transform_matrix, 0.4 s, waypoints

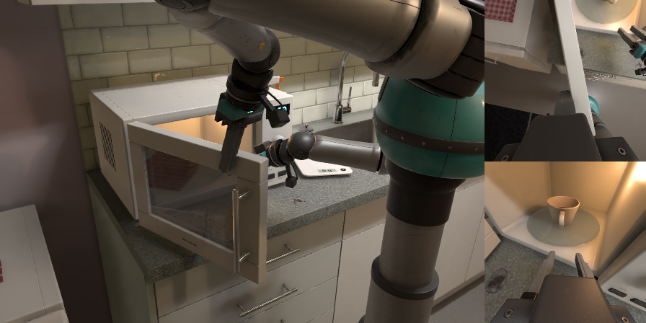R 444 -274 107, 83 -24 -50, -29 -96 -2, 40. L 341 47 270, 30 -12 -95, -38 -93 0, 0. Camera 74 678 573, 32 -86 -40, -94 -35 0
right matrix: 0.476 -0.286 0.832 0.444 -0.159 -0.958 -0.238 -0.274 0.865 -0.019 -0.501 0.107; gripper: 0.040
left matrix: 0.877 -0.376 0.301 0.341 -0.357 -0.927 -0.117 0.047 0.323 -0.005 -0.947 0.270; gripper: 0.000

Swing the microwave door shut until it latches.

right matrix: 0.463 -0.277 0.842 0.356 -0.151 -0.961 -0.233 -0.297 0.873 -0.019 -0.486 0.107; gripper: 0.080
left matrix: 0.773 -0.501 0.389 0.320 -0.449 -0.865 -0.223 -0.052 0.448 -0.002 -0.894 0.268
